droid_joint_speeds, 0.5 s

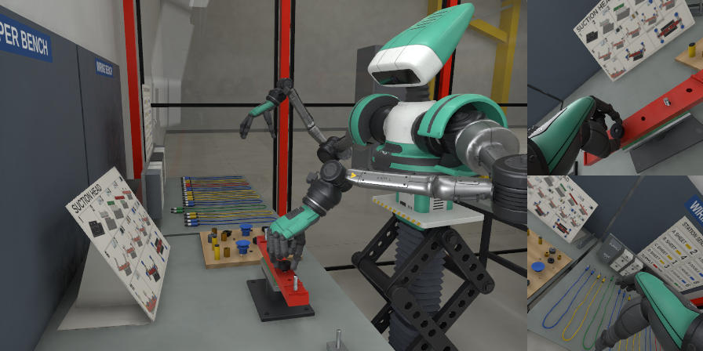R joints 13 58 40 114 67 -108 2, 376 -480 305, 1 0 -100, 100 0 1, 96, tips 15 -12 123, 21 106 124, 4 106 125, -13 107 122, -28 104 102. L joints 62 71 -70 125 44 -66 60, 466 232 100, 1 -1 -100, -100 -1 -1, 8, tips 6 -30 124, 25 -62 126, 6 -45 69, -10 -41 62, -22 -40 56. Torso joints 311. Base. Camera 687 1006 463, -21 -96 -20, -98 22 1

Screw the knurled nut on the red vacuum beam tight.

[0.00, 0.00, 0.00, 0.00, 0.00, 0.00, 0.00, 0.00, 0.000, 0.000, 0.000, 0.000, 0.000, 0.000, 0.000, 0.000, 0.000, 0.000, 0.000, 0.000, 0.000, 0.000, 0.000, 0.00, 0.00, 0.00, 0.00, 0.00, 0.00, 0.00, 0.94, -0.020, 0.024, 0.005, 0.021, -0.023, 0.008, 0.000, 0.000, 0.000, 0.000, 0.000, 0.000, 0.000, 0.000, 0.000, 0.000, 0.000, 0.000, 0.000]
